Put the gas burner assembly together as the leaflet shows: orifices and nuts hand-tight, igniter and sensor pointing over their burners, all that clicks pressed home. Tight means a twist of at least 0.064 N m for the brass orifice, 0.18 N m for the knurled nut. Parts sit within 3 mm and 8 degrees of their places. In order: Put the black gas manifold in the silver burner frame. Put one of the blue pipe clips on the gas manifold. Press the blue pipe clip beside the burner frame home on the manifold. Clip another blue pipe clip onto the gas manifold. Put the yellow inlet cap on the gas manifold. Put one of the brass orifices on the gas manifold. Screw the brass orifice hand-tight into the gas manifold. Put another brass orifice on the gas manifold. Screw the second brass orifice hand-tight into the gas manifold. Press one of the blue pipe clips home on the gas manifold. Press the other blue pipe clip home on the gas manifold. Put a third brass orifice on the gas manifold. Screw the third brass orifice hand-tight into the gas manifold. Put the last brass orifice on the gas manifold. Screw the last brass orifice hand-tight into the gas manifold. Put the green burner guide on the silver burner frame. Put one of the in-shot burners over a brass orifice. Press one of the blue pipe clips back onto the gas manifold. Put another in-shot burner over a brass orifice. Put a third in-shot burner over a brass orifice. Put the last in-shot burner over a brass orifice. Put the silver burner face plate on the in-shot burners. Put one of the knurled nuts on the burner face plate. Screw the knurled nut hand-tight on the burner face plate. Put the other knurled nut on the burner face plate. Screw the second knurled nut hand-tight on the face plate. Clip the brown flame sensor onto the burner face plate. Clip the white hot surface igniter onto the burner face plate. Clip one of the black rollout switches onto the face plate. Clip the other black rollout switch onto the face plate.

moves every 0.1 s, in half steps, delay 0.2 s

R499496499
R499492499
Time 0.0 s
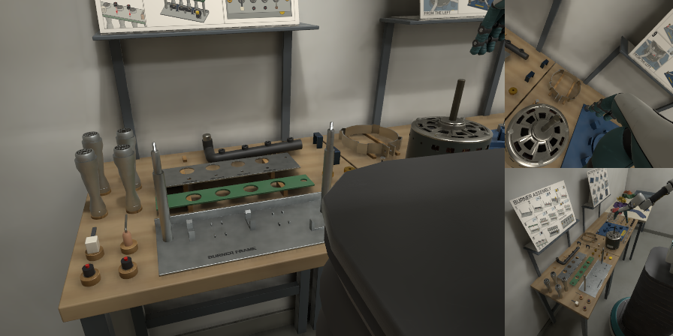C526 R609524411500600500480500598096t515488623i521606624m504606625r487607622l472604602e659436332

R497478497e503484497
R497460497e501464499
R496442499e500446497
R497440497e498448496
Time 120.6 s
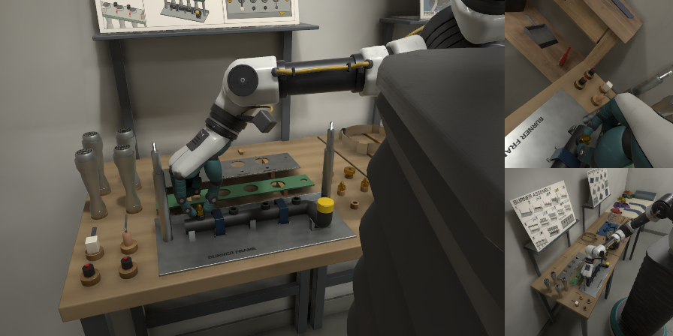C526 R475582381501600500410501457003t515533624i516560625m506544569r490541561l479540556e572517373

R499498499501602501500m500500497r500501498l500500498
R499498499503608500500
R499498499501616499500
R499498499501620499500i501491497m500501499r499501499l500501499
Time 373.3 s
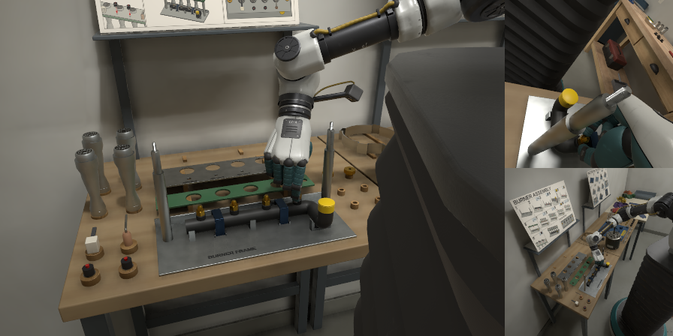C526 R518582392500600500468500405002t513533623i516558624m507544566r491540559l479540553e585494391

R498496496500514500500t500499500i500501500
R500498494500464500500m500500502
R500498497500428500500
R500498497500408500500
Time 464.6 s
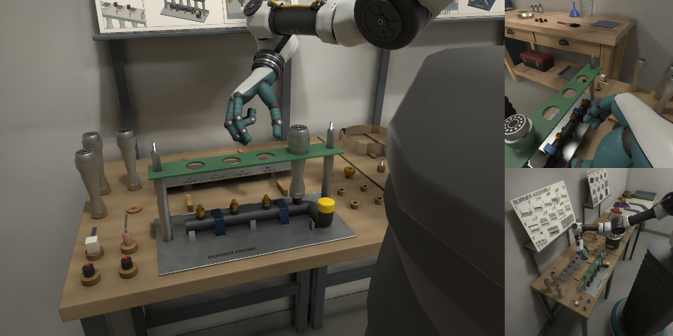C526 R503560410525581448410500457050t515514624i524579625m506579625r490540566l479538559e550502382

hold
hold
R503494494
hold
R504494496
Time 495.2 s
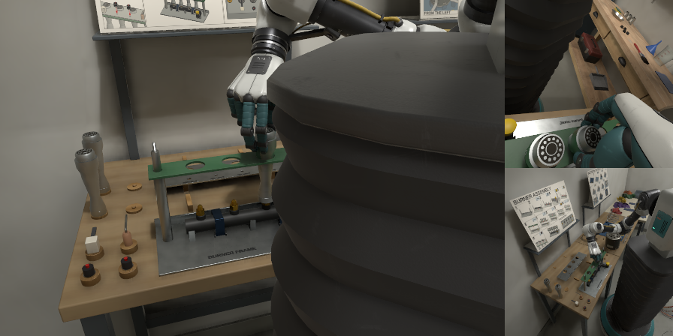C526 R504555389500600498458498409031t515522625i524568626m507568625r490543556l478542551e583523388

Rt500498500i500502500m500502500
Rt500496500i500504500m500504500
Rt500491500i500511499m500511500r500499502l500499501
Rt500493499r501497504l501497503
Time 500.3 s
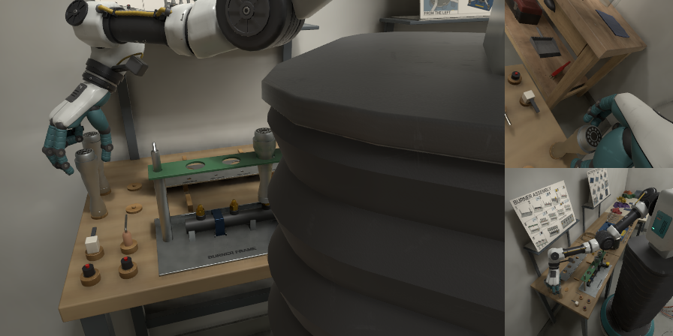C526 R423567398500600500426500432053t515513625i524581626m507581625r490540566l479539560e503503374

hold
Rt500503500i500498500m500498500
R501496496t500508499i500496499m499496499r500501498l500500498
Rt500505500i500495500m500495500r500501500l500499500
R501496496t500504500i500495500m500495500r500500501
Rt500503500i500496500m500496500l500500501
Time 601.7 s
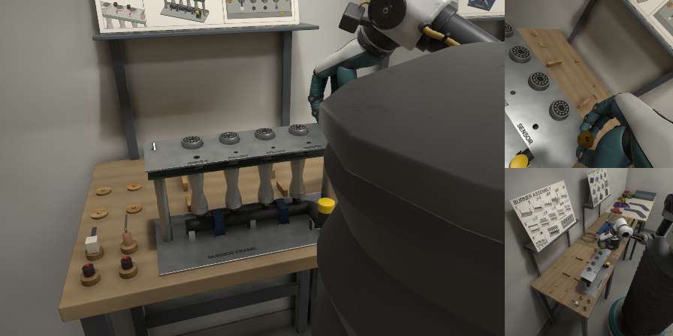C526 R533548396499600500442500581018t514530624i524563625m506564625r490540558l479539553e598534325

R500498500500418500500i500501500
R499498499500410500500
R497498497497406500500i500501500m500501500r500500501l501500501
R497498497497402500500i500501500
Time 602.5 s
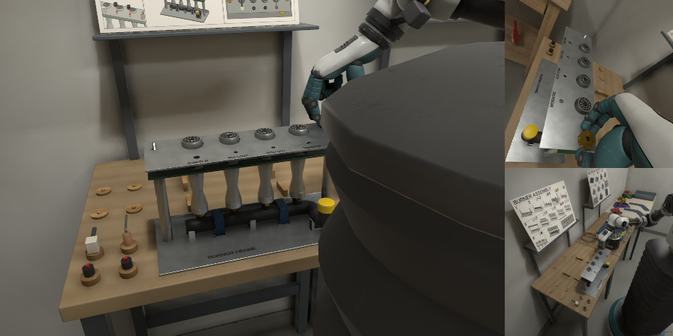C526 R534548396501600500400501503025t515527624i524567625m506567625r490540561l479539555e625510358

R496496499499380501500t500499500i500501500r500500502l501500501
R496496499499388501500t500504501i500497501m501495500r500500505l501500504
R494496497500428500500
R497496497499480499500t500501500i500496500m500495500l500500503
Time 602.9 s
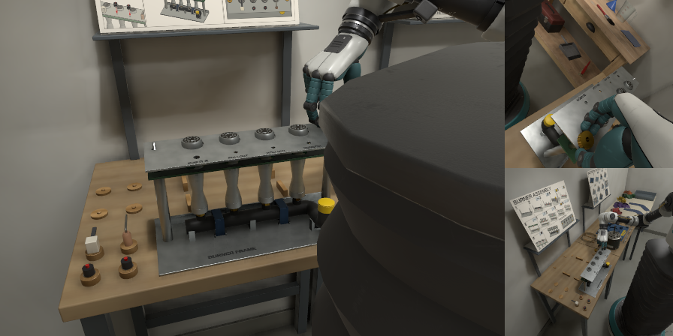C526 R534548396500600501420501441025t515527624i524566625m506568625r490540561l478539555e609514366

R500498497499544499500t500505498i500498499m500499499
R503498497500592500500t501513496i499496498m499497498r500500498l500500499
R503498497500614500500t502519494i499493498m500494497r500500497l500500497
R500498494500618500500t504519494i498492497m500492497l501500497
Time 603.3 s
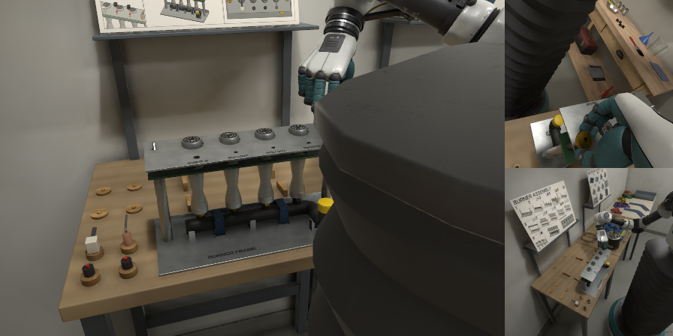C526 R533548397500600500441500419021t515527625i524564625m506563625r490540566l479539560e601517366

R497498494500616500500t504517495i498491497r500500497l501501497
R496496493501612501500r500500497
R496496496501608501500t505517495r500500497l500500498
R496496496501602501500i499492498r500500497l500500498
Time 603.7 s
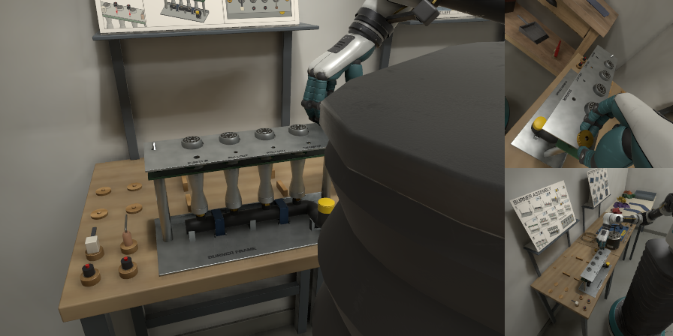C526 R533548397501600500402501482018t513531624i524564625m507563625r490540562l479539556e623509362

R496496496501598501500
R496496496501594501500t505517495m499492497r500501498l500501498
R496496499501592499500
R497496497501572499500t503509498i499496499m500496498
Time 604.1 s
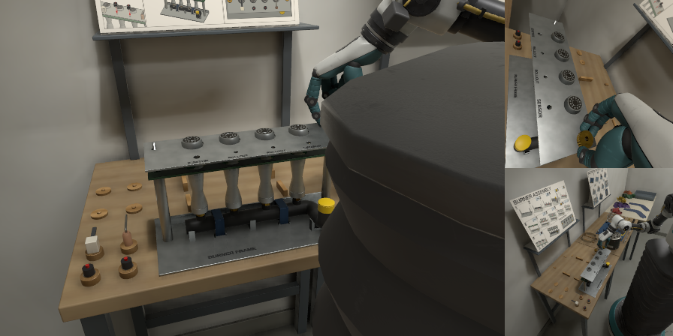C526 R533548396500600500412500548018t513530624i524563625m507563625r491540559l479540554e618522343

Rt499500500i500500499m501500500r500499501l500499501
R497498497t499498500i500502500m501502500
Rt500497500i500503500m500503500
R499498499499500499500
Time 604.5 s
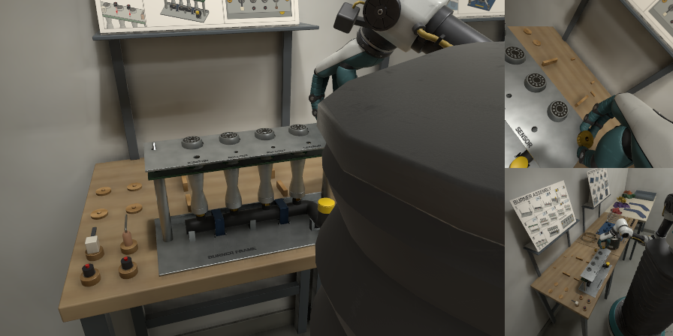C526 R533548396499600500444499583019t513530624i524564625m506565625r491540558l479540553e597534324

Rm500501500
Rt501499500i500501500m500501500r500500502l500500502
R496498499500494500500t502498500i500501500l500500504
R497498500500466500500r499500505
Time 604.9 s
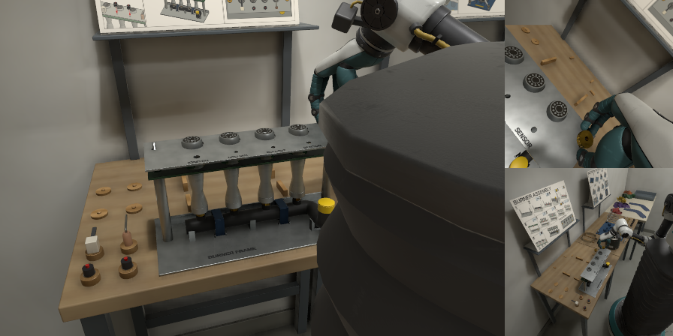C526 R533548396500600500444500583025t513527624i524567625m507567625r491540559l479540553e596534324

R500498500500436500500i500501500r499501504l501499504
R503498500501414499500r500501503
R501498499500408500500r500500502
R497498497499406501500r500500502
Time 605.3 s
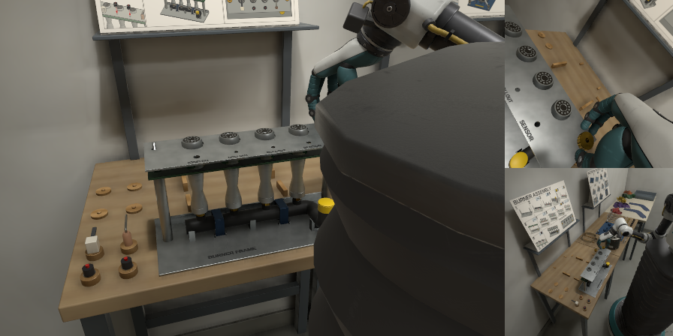C526 R533548396500600500433500575027t514526624i524567625m507568625r490539563l478540557e606530332

R496498496497402500500
R494496497499396501500
R494496500499390501500m500501501
R496496502499386501500
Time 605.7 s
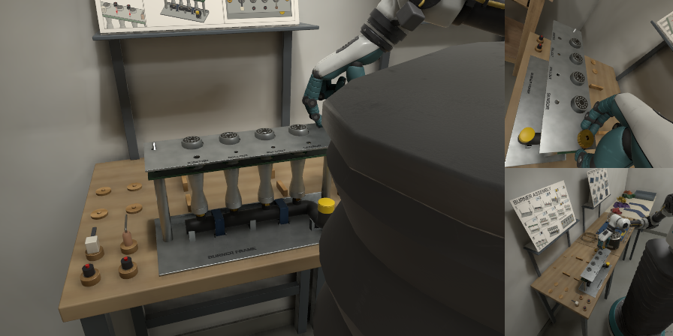C526 R534548396501600500401501515027t515525624i524568625m506568625r490540566l479539559e625512355

R497496500499382501500
R496496499499378501500
R496496499497398500500t500504501i500496501m500494500
R496496496499442499500i500496500
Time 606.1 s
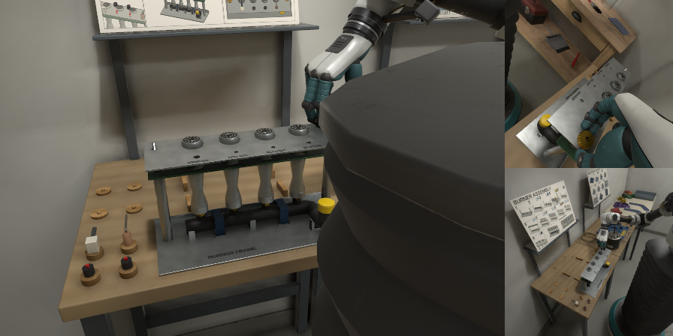C526 R534548397500600501417501444028t515525624i524568625m506569626r490540566l479539559e614512365

R500496497500502497500t500504500i500495500m500494499
R503498497501562499500t500502499i500498499m500499499
R503498497500600500500t501509497i499496499m500497498r500500499l500501499
R503498497499614501500t502515496i499493498m499493497r500500497l500500498
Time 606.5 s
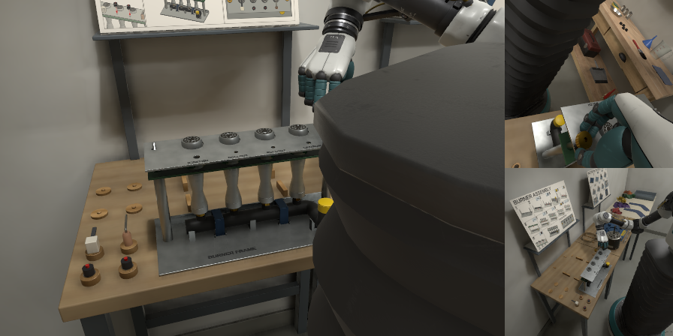C526 R533548397500600500447500415021t515527625i524564625m506563626r490540566l479539559e599517366

R500498497500618503500t503518495i498491498m499490496l501500497
R497498497501614501500r500500497l501500497
R496496496501610501500i498491497m500489496r500500497
R494496497501604501500r500500497l500500498
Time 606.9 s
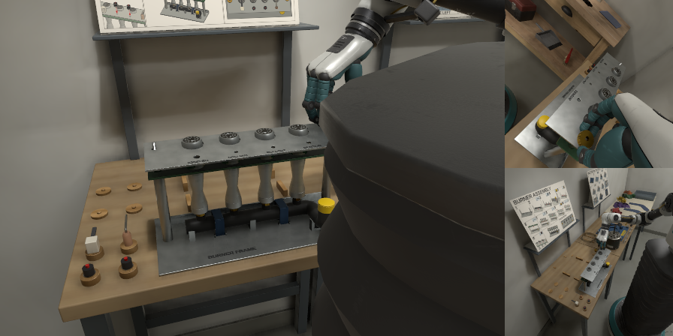C526 R534548397501600500405501470018t514531624i524564625m506564625r490540564l479539557e621509363

R496498499501600501500r500500497l500500498
R497496497500596500500r500500497l500500498
R499496499501594499500
R497498500501590499500t503514496i499493498m500492497l500500499
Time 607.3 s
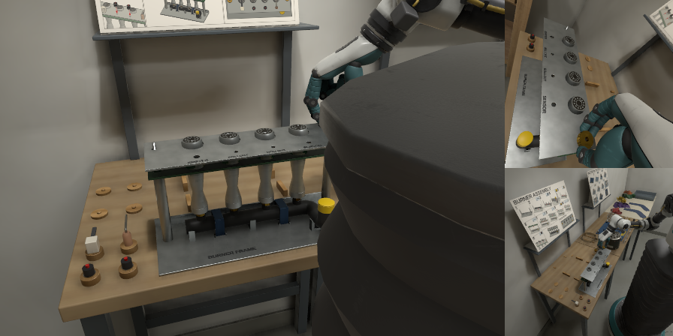C526 R533548396500600500407500538017t514530624i523563625m506563625r490540560l479539554e622518347

R497498497501564499500t501506498i500497499m500496498
R497496497501528499500t500499500i500501500m500501500r500500501l500500501
R500498500500480497500t500497500i500503500m500502500
R500498500501440499500t501496500i500504500m500503500
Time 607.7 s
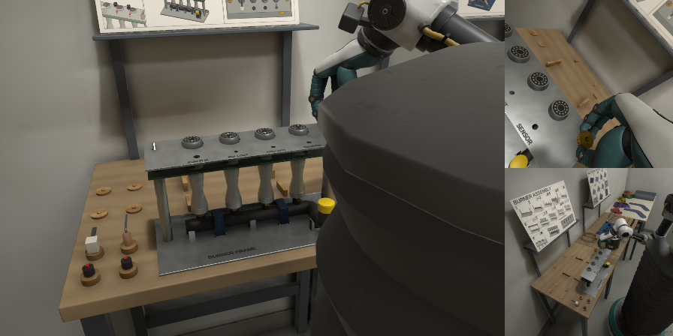C526 R533548396499600500442499581018t514530624i524563625m507564625r490540558l479539553e598534325

R500498500500416500500i500503500
R499498499500408500500m500502500
R497498497499406499500m500502500r500500501
R496498496497402500500
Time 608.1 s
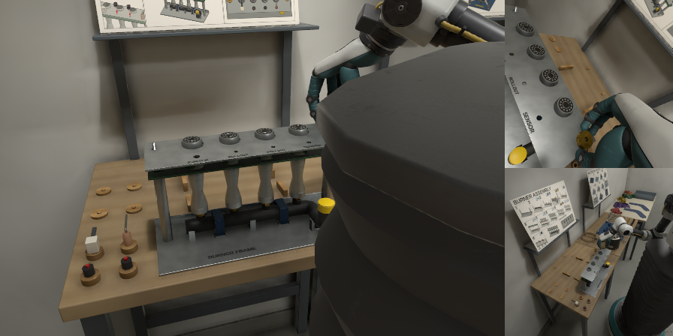C526 R533548397500600501421499561026t514526624i524567625m506567625r490540559l479539554e612527336

R494496497497396500500
R497498500499392501500
R496498502499388501500
R497496500499384501500r500500502l500500502
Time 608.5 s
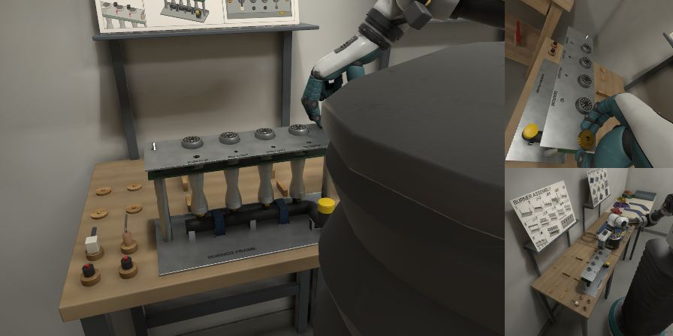C526 R534548396501600500400501500027t514526624i524567625m506568625r491540560l479539554e625510358

R496496499499378501500
R494496497499390501500t501504500i500496500m500495500r500501505l500500505
R494496497497432500500
R497496497499488499500i500496501m500495500
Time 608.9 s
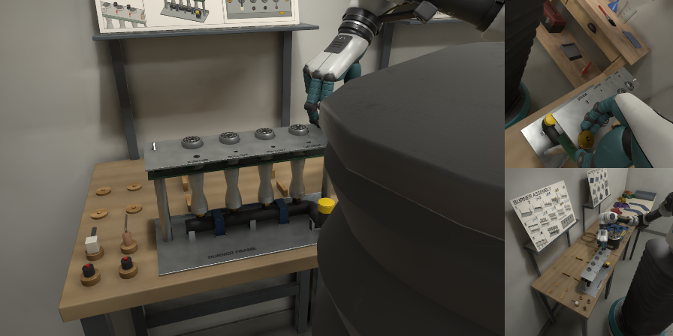C526 R534548397500600501427501432027t514525624i524567625m506569625r491540562l478539556e609514366

R501498499500550497500t500499500i499500500m500499500
R503498497501594499500t500507499i499497499m500497499r500500499l501500499
R503498497500614500500t501514496i499493497m499494497r500500497l501500497
R500496497501616501500t502517495i499491497m499492496
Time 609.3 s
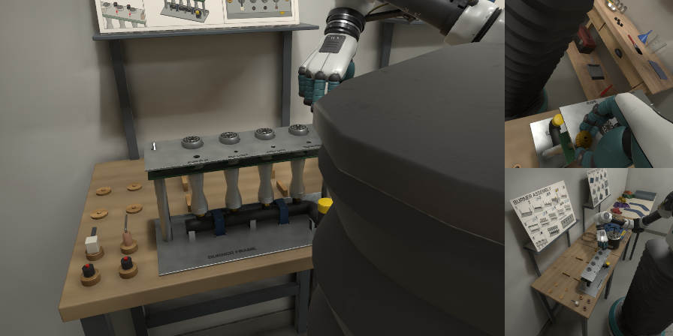C526 R533548397500600500439500421022t515527624i524564626m506564626r491541566l478539559e602517366

R497496497501614501500m499491496r499500497l501500497
R496496496501612501500t503515496i499490497m500489496r499500497
R496496496500606503500l500500498
R497496497501602501500r500500497l500500498
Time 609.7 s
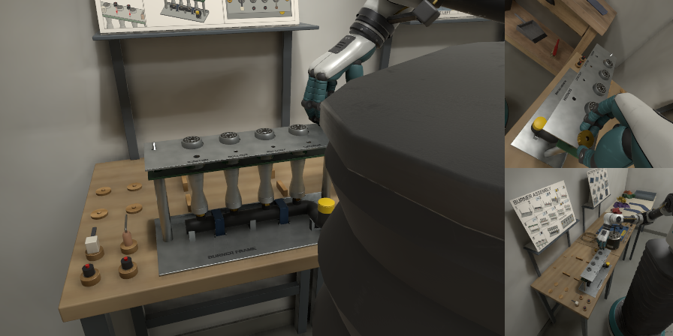C526 R534548397501600500401501484018t514531623i524564625m506564625r490540563l479539556e624509361

R497496497501596501500i498492498l500500498
R497496497501594499500
R497496500501592499500m500491496r500500498l500500498
R499496499501570499500t501507498i499496499m500496498r500500499l500500499
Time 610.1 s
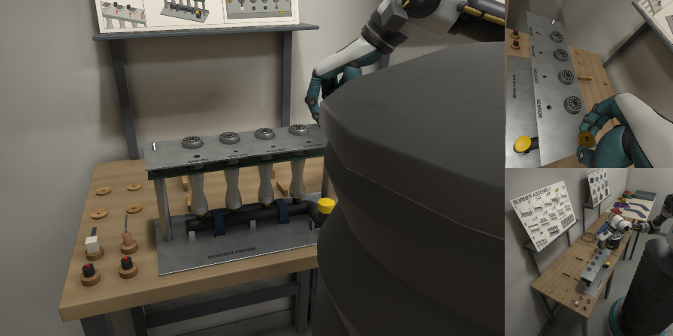C526 R533548396499600500413500550017t514530624i524563625m506563625r490540559l479539554e618523342

Rt499500500i501500500m500501500r500500501l500500501
R499498499501488499500t500498500i501502500m500502500
R499498501501446499500t501496500i500504500m500503500
R500498500500420500500
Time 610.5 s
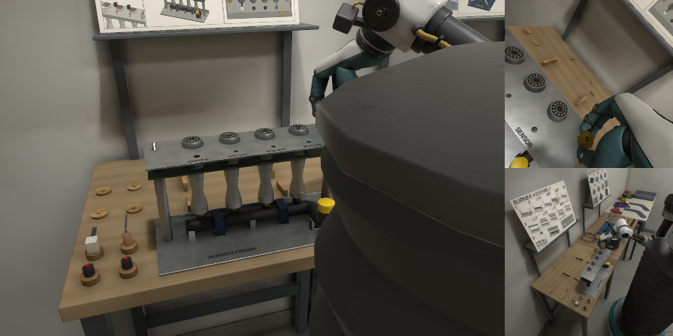C526 R533548396499600500443499582018t514530624i524563625m507564625r490540558l478539552e597534324

R499496499499410499500
R498498496499408499500m500501500
R496498496500404500500i500501500r500500502l500500502
R496498496499398501500t501500500r500500504l501499503
